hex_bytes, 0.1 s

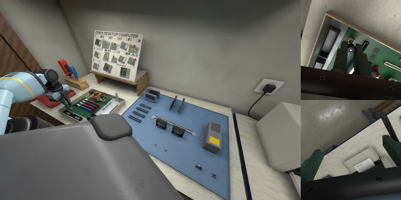R 402 108 -229, 0 100 0, -66 0 75, 110. L -536 457 474, 2 100 0, 17 0 99, 13. Base. Head 49 41. Camera 508, 0 66 75, 100 0 0

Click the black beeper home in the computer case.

8008008008008008000008097FE840800800800FF9800800800800800
